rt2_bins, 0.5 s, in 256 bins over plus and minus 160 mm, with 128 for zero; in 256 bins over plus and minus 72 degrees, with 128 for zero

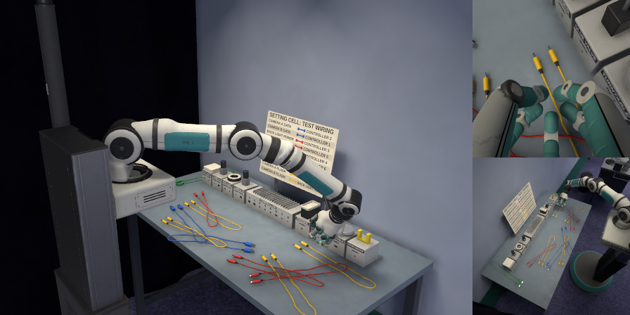R 667 -258 920, 14 58 -80, 20 -81 -55, 22, tips 0 -19 147, 17 -6 146, 11 15 147, -11 15 147, -18 -6 146. Base. Camera -474 -1174 1748, 60 73 -34, 77 -63 0

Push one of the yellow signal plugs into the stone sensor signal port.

0 141 143 111 133 128 122 220 128 128 128 128 128 128 128 128 128 128 128 128 128 128 128 128 128 128
